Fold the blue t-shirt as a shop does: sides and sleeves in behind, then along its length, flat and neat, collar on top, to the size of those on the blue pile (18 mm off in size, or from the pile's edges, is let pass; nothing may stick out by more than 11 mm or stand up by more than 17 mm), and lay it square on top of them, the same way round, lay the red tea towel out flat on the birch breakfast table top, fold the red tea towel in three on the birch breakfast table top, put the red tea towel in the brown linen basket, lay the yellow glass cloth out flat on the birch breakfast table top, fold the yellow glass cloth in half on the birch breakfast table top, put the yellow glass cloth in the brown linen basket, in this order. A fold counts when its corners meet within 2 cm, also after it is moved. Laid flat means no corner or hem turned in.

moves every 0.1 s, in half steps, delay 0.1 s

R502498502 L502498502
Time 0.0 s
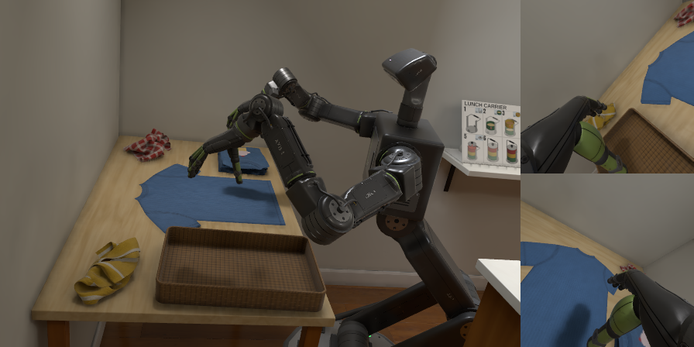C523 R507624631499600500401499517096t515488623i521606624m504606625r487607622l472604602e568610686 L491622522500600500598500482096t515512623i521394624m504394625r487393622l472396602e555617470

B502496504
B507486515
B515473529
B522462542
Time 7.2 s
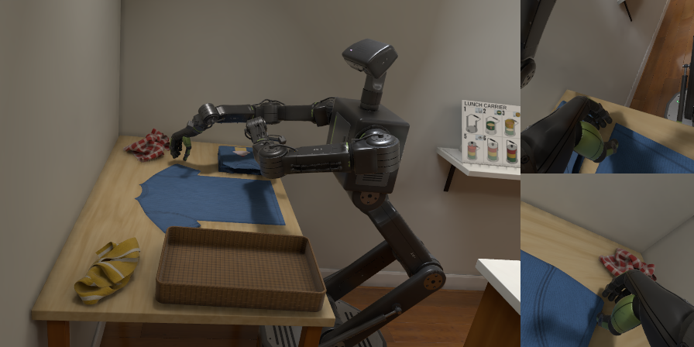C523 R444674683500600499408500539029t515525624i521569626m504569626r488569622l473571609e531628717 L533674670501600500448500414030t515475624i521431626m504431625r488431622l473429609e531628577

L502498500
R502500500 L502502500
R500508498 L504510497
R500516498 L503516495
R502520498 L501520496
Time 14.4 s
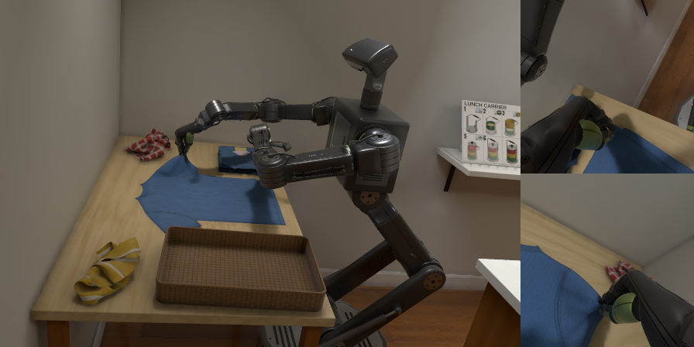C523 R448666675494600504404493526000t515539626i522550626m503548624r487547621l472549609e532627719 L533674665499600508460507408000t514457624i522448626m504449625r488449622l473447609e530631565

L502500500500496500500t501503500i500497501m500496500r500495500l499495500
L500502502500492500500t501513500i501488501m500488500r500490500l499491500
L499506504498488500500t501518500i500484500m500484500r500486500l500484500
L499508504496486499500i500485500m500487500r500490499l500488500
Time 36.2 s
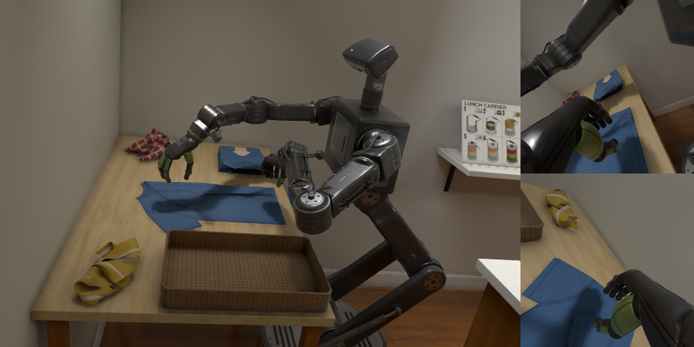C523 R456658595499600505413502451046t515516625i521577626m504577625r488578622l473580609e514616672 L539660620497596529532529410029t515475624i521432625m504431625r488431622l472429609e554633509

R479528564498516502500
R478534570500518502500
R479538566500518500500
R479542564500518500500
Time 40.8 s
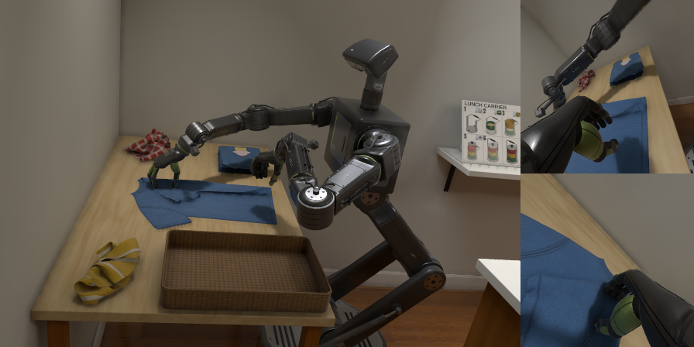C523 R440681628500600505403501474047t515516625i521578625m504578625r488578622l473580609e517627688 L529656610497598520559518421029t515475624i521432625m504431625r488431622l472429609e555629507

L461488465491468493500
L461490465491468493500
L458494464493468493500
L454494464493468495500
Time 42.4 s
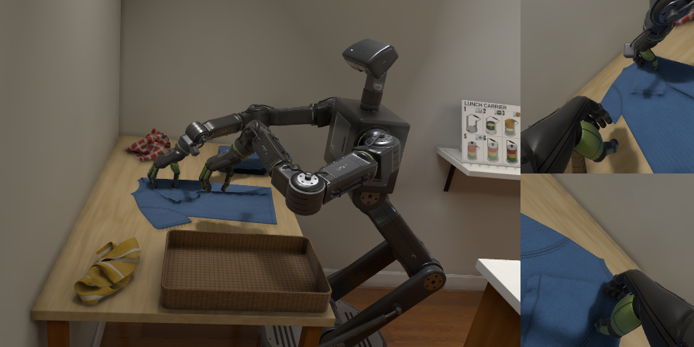C523 R440681628500600505403501474047t515516625i521578625m504578625r488578622l473580609e517627688 L487657580500600502600500505029t515475624i521432625m504431625r488431622l472429609e548622512

L443512468496466501500
L441514468498466500500
L437518467498466500500e478498530
L430524466498468500500
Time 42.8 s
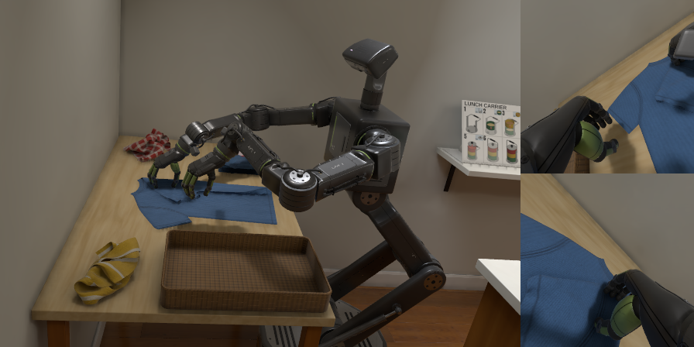C523 R440681628500600505403501474047t515516624i521578625m504578625r488578622l473580609e517627688 L476659574500600501596500527029t515475624i521432625m504431625r488431622l472429609e543623517

Rt500500501 L428534466498470502500
L433546467500472502500
L441550472500478502500
L450546477500482500500
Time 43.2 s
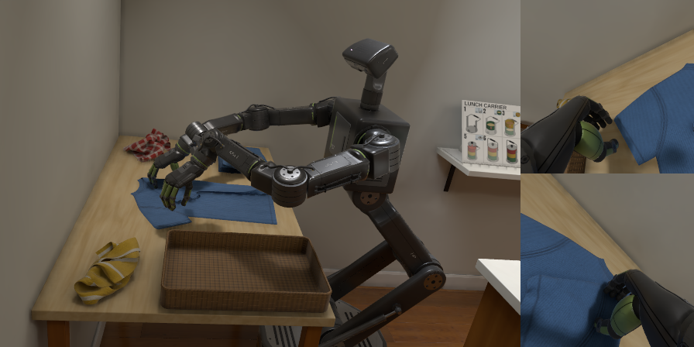C523 R440681628500600505403501474047t515516625i521578625m504578625r488578622l473580609e517627688 L459669565500600500587499550029t515475624i521432625m504431625r488431622l472429609e539624525

L463534485498488500500
L476522491498492502500
L489510496
Rt500500499m500500499
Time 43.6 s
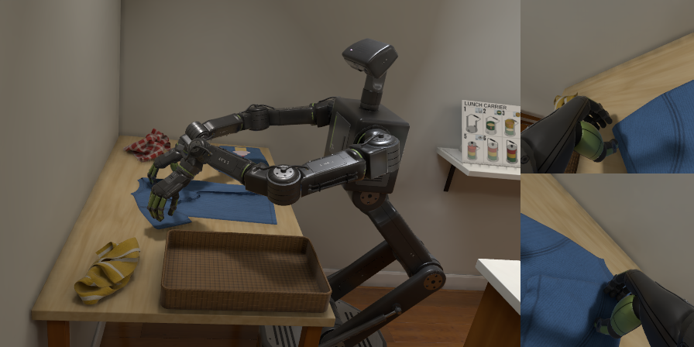C523 R440681628500600505403501474047t515516625i521578625m504578625r488578622l473580609e517627688 L451676562500600500582500557029t515475624i521432625m504431625r488431622l472429609e536627532

hold
hold
hold
Rm500500501
Rt500500501
L502496500
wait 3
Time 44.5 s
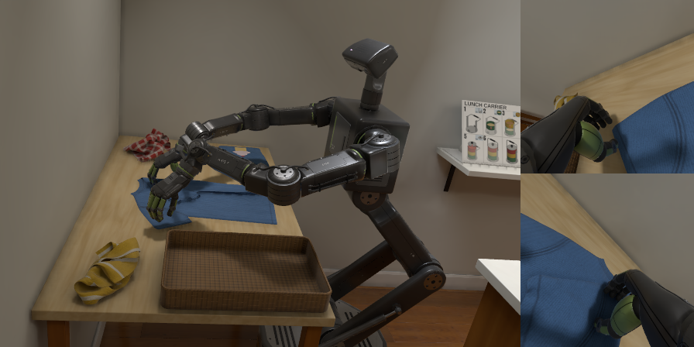C523 R440681628500600505403501474047t515516625i521578625m504578625r488578622l473580609e517627688 L451675562500600500582500557029t515475624i521432625m504431625r488431622l472429609e536627532

L502498500
Rt500500499
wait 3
L501508506
L500516512
L499522510
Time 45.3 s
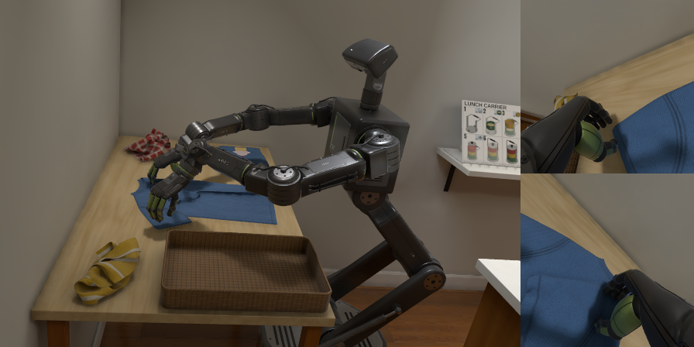C523 R440681628500600505403501474047t515516624i521578625m504578625r488578622l473580609e517627688 L451676562500600500582500557029t515475624i521432625m504431625r488431622l472429609e536627532

L500520502
L502518500
L502514500
Rt500500501 L502510500
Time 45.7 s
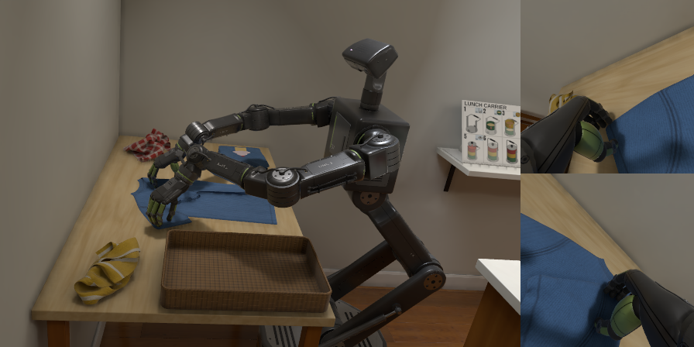C523 R440681628500600505403501474047t515516624i521578625m504578625r488578622l473580609e517627688 L451681564500600500582500557029t515475624i521432625m504431625r488431622l472429609e536630534

L502506502
L502502502e496494503
hold
hold
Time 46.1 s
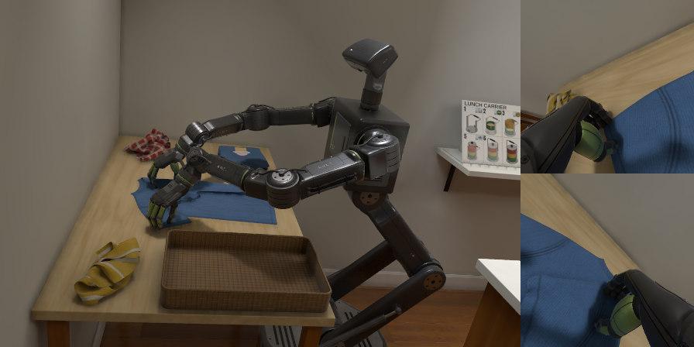C523 R440681628500600505403501474047t515516625i521578625m504578625r488578622l473580609e517627688 L451683564500600500582500557029t515475624i521432625m504431625r488431622l472429609e536630534

hold
L502502500
Rt500500499m500501500 L502504500
L502504500
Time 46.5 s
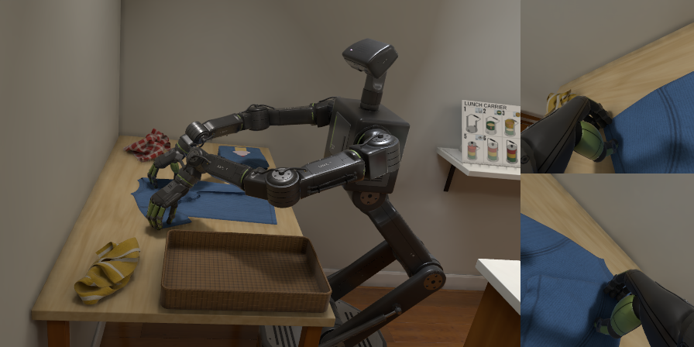C523 R440681628500600505403501474047t515516625i521578625m504578625r488578622l473580609e517627688 L451683564500600500582500557029t515475624i521432625m504432625r488431622l472429609e536630534

R500500502 Lt500499500
R499500504500504500500
R499500508500506500500
R498500514500508500500
R497500519502508502500
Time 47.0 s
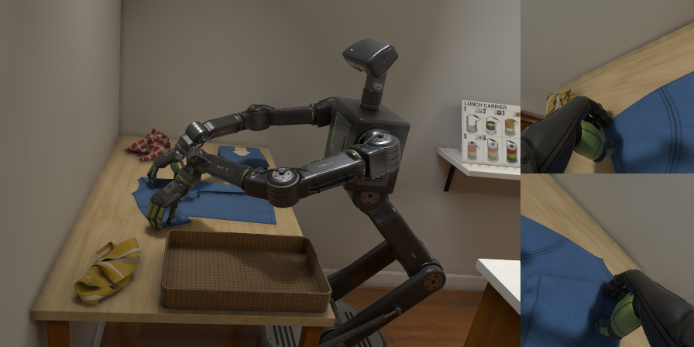C523 R440681629500600505403501476047t515516624i521578625m504578625r488578622l473580609e517627688 L451683564500600500582500557029t515475624i521432625m504432625r488431622l472429609e536630534

R497500519502510502500
R497498519500510500500 Li501499500
R497498519500510500500t500500501m500499500 Lt501499500
R497500519500508500500
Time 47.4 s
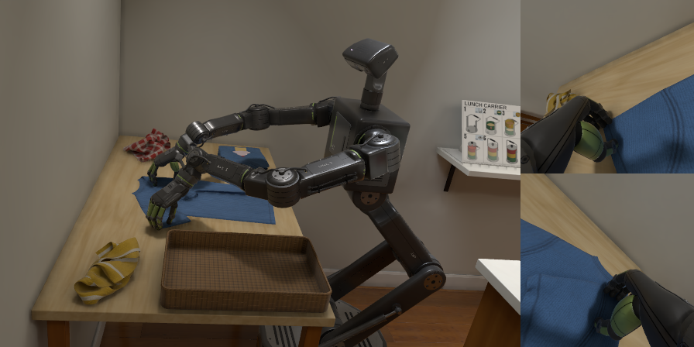C523 R439681632499600505402500482047t515516624i521578625m504578625r488578622l473580609e518627689 L451683564500600500582500557029t515475624i521432625m504432625r488431622l472429609e536630534

R498500514500506500500 Li500499501m501500501
R499500510500506500500 Lt501498500
hold
hold
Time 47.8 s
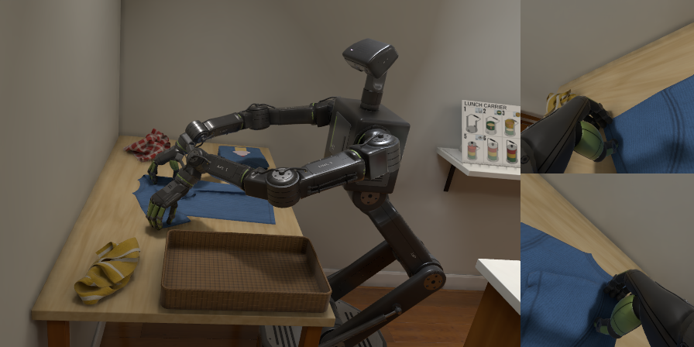C523 R438681635499600505401500488047t515516625i521578625m504577625r488578622l473580609e518627690 L451683564500600500582500557028t515475624i521432626m504432625r488431622l472429609e536630534

hold
Lm499499500
Rt499499499m499501500 Li499499500
hold
Lt499500500
R502492502t500509500i500491500m500491500r500495500l500495500 Lt500495500i500506500m500505500r500506500l500505500
R508472499t500509500i500495500m501498500r500494500 L500504498
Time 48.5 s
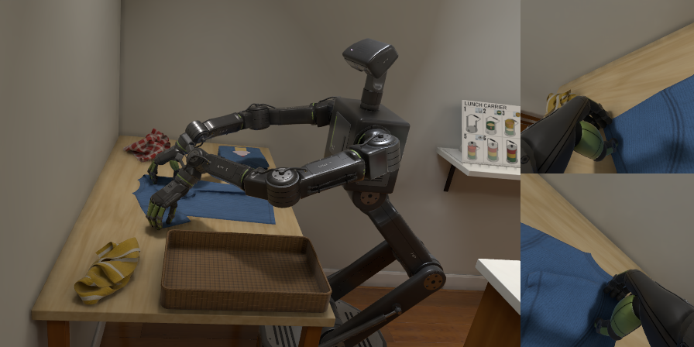C523 R438681635499600505401500488047t515516624i521578625m503578625r488578622l473580609e518627690 L451683564500600500582500557027t515474624i521432626m504432625r488431622l472429609e536630534

R519452495t501520497i499489499m501495499r500494500l500495500 L499504496i500506500m500505500l500505500
R538438486498498500500t503530491i499484496m501492498r500493500l500494500 L499504496t500495500i500507500m500505500r500506500l500505500
R560438481498496500500t503527491i499484496m500490498r500494500l500494500 L499504496i500506500m500505500r500506500l500505500
R575448477498494498500t499491503i501502501m500497501r500497500l500497500 L499504496t500495500i500507500m500505500l500505500
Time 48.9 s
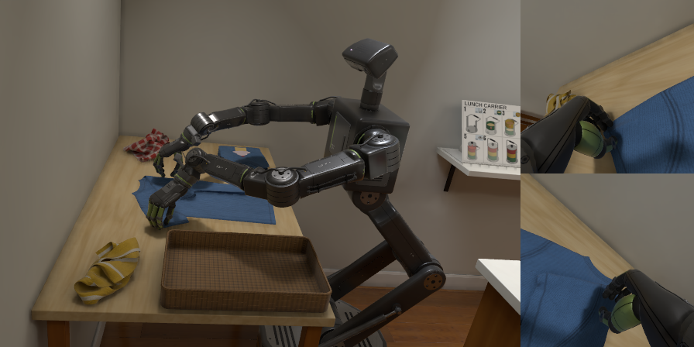C523 R444671634499600504401500487010t517541619i520562623m504569624r488570622l473573609e518623694 L450683563500600500582500557016t515469625i521440626m504438625r488438622l472436609e536630534

R583458472496492499500m500501502l500499500 L499504496t500495500i500507500m500505500r500506500l501505500
R586468469496490499500e510502525 L499504496t500494500i500507500m500505500r500506500l501505500
R577478473496490499500 L499504496t500494500i500508499m500505500r500506500l500505500
R544490483 Lt500493499i500507498m500506500r500506499l500505500
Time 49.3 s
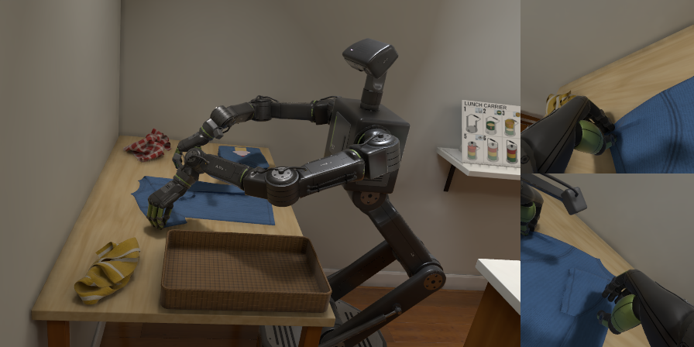C523 R461664628499600502402499481026t515527624i521568625m504568626r488568622l473570609e520621701 L449683563500600500582500557005t515465625i521447626m504444626r488446622l473442609e535630535

R513496494500498498500 Lt500492499m500506500r500506500l500505500
Lt500497499i500502500m500506500l500505500
Lt500490498i500504499m500502499r500503500l500505500
Lt502478492i499511496m501505497
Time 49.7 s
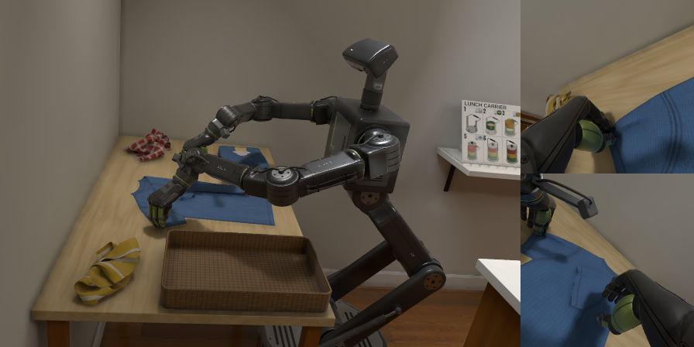C523 R464663627500600501402500480027t515526624i521568625m504568626r488568622l472570609e521622702 L449683563500600500582500557000t515465626i521450625m504449626r488452622l472447609e535629535

L502498500t503467486i498517492m501507495
Lt504464483i497520491m501509495
R502498500
hold
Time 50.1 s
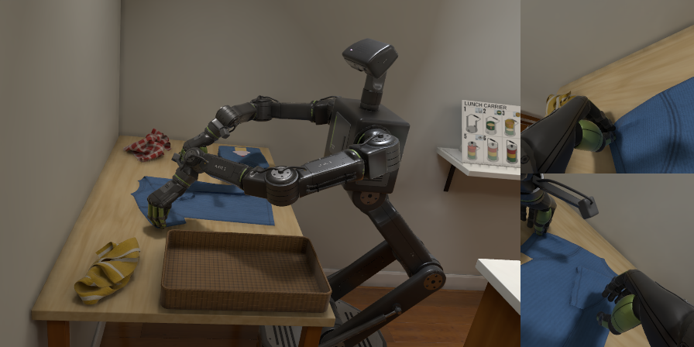C523 R464663627500600501402500479027t515526624i521568625m504568626r488568622l472570609e521622702 L449683563500600500582500557000t516463625i521450626m504451625r488453622l472451609e535629535

Lm501508496
R514498496
R532498485502496500500
R555498474504492501500
R573498463506490501500
